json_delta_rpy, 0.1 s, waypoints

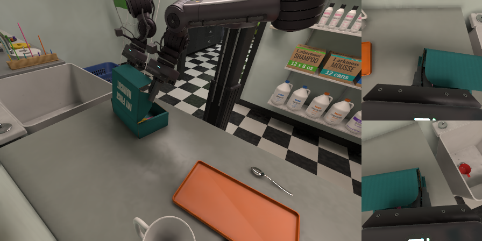R 524 -99 159, 51 -3 -86, -7 -100 -1, 2. L 526 89 159, 51 2 -86, 5 -100 1, 2. Base. Camera 817 527 475, -57 -54 -62, -74 67 9

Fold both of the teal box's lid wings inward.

{"right": {"position": {"x": -13.7, "y": 2.0, "z": -11.9}, "rotation": {"roll": 0.3, "pitch": -9.2, "yaw": -1.0}, "grip": 0.00}, "left": {"position": {"x": -13.9, "y": -1.2, "z": -11.9}, "rotation": {"roll": -0.6, "pitch": -9.4, "yaw": 1.5}, "grip": 0.00}, "base": {"forward": 0.3, "left": -0.5, "turn_left": 0.0}}
